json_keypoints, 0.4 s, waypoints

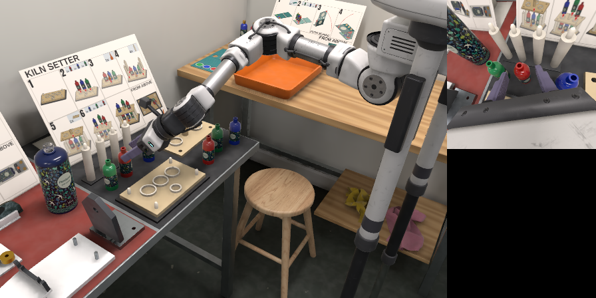R 709 473 889, 62 45 -64, 58 -81 0, 56. Camera -136 999 1564, 56 -60 -57, -72 -69 3
{"arm": {"points": [634.0, 419.4, 965.9, 686.8, 504.0, 889.1, 731.2, 441.8, 889.0]}}

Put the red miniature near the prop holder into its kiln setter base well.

{"arm": {"points": [649.4, 430.3, 932.2, 701.9, 514.8, 855.0, 746.5, 452.7, 855.2]}}
